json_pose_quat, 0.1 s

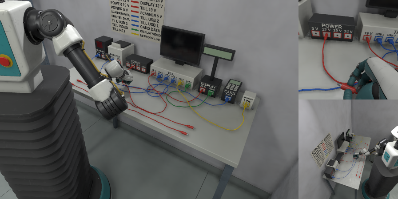R 343 -349 46, 35 33 -88, 66 -75 -2, 0, tips 18 38 106, 18 60 107, 7 43 64, -10 41 57, -21 40 52. Base. Camera -716 -527 695, 81 0 -59, 3 -100 3
{"arm": {"position": [0.343, -0.349, 0.046], "rotation": [0.096, -0.908, -0.337, -0.231], "gripper": 0.000, "thumb": [0.018, 0.038, 0.106], "index": [0.018, 0.060, 0.107], "middle": [0.007, 0.043, 0.064], "ring": [-0.010, 0.041, 0.057], "little": [-0.021, 0.040, 0.052]}, "base": [0.000, 0.000, 0.000]}

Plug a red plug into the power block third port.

{"arm": {"position": [0.354, -0.377, 0.059], "rotation": [0.081, -0.932, -0.260, -0.238], "thumb": [0.019, 0.043, 0.103], "index": [0.019, 0.055, 0.105], "middle": [0.007, 0.044, 0.063], "little": [-0.021, 0.041, 0.051]}}
